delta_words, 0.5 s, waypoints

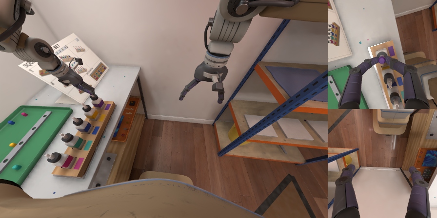R 141 308 288, 0 100 0, -99 0 11, 126, tips 0 -74 146, 0 74 147. L -366 375 399, 9 96 26, 94 0 -33, 11, tips 0 13 145, 0 -15 146. Base. Camera 1377, 0 79 61, 100 0 0

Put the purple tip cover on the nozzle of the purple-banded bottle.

R right 0 tipaway 0i500500500 L down 1 tipaway 0 open 9t500506500i500496500
